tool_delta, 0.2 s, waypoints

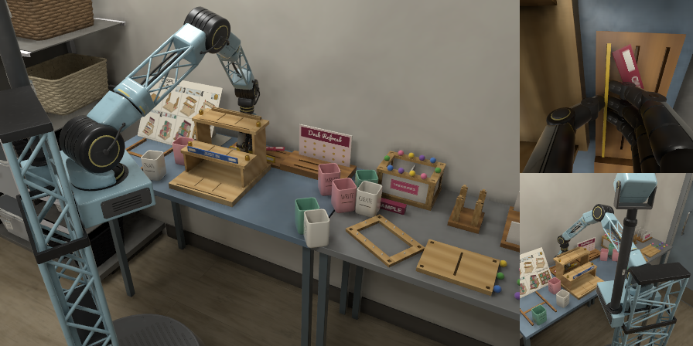R -88 981 1801, -4 100 -5, 52 6 85, 0, tips 0 -13 175, 30 9 178, 0 10 177, -30 10 177. Base. Camera 1020, -2 52 85, 100 3 0

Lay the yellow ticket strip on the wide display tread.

R500506467501500500500t500523488i500487494m500488495r500488494 B500500501
